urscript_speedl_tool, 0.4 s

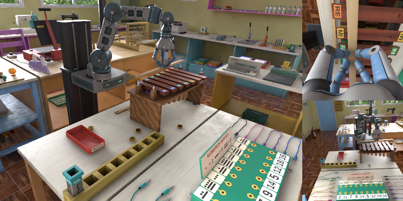R 91 351 1227, 0 100 0, 15 0 -99, 25, tips 0 -22 155, 22 0 155, 0 22 155, -22 0 155. Base. Camera 642, 2 44 90, 100 -5 0

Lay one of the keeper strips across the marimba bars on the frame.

speedl(in_tool([-0.002, -0.001, 0.009, 0.00, 0.00, 0.00]), a=5)
rq_move(239)
set_thumb([0.000, 0.000, 0.000])
set_index([0.000, 0.000, 0.000])
set_middle([0.000, 0.000, 0.000])
set_ring([0.000, 0.000, 0.000])
set_base([0.000, 0.000, 0.000])
